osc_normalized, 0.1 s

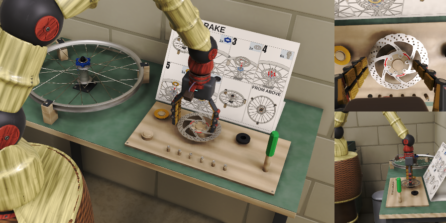R 483 -411 33, 0 0 -100, -30 -95 -1, 108. Base. Camera -619 -385 969, 78 4 -63, 9 -99 4

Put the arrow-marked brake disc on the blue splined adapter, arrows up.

[0.000, 0.000, 0.000, 0.000, 0.000, 0.000, -0.39, 0.000, 0.000, 0.000]
